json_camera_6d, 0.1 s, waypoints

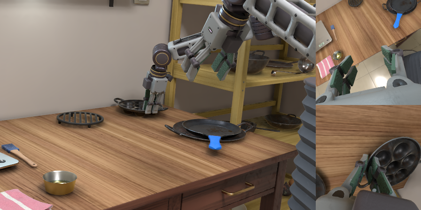R -30 12 1954, -19 87 45, -43 -49 76, 13. L 110 -83 1149, -33 69 65, 87 -5 49, 75. Camera 499, 8 -97 -23
{"right": {"position": [-0.030, 0.012, 1.954], "rotation": [-0.883, 0.042, -0.468, -0.427, -0.485, 0.763], "gripper": 0.013}, "left": {"position": [0.110, -0.083, 1.149], "rotation": [-0.366, -0.727, 0.581, 0.870, -0.046, 0.491], "gripper": 0.075}}

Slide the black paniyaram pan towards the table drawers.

{"right": {"position": [-0.040, 0.018, 1.925], "rotation": [-0.929, 0.016, -0.370, -0.331, -0.486, 0.809], "gripper": 0.000}, "left": {"position": [0.109, -0.083, 1.150], "rotation": [-0.366, -0.727, 0.581, 0.870, -0.046, 0.491], "gripper": 0.075}}
